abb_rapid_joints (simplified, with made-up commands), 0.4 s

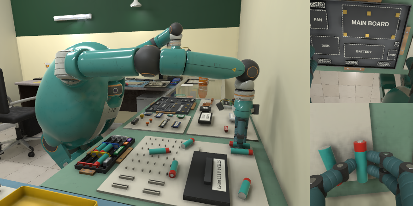R joints 118 40 -96 40 108 -82 -61, 689 -193 27, -1 -1 -100, 10 100 -1, 12, tips 0 -15 145, 12 14 146, -12 15 146. L joints 105 103 -49 126 -62 102 -35, 367 313 203, 0 0 -100, 0 -100 0, 126, tips 0 75 145, 12 -74 147, -12 -74 147. Torso joints 374. Base. Camera 618 -912 327, -29 93 -24, 96 29 -2
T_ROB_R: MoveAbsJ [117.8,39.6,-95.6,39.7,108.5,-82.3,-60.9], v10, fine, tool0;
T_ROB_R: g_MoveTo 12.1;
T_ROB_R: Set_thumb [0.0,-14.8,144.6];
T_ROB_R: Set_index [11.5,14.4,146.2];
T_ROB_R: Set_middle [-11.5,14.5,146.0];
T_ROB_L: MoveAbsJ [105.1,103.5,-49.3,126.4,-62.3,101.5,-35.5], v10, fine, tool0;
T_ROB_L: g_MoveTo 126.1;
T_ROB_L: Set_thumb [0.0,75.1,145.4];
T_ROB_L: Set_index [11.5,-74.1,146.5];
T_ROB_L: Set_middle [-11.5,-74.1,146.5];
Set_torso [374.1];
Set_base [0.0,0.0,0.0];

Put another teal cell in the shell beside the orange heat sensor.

T_ROB_R: MoveAbsJ [120.3,45.1,-94.4,48.9,107.5,-83.8,-62.5], v100, fine, tool0;
T_ROB_R: g_MoveTo 0.0;
T_ROB_R: Set_thumb [0.0,-3.5,139.9];
T_ROB_R: Set_index [11.5,5.2,142.9];
T_ROB_R: Set_middle [-11.5,6.2,142.8];
T_ROB_L: MoveAbsJ [105.2,103.4,-49.2,126.5,-62.3,101.6,-35.3], v10, fine, tool0;
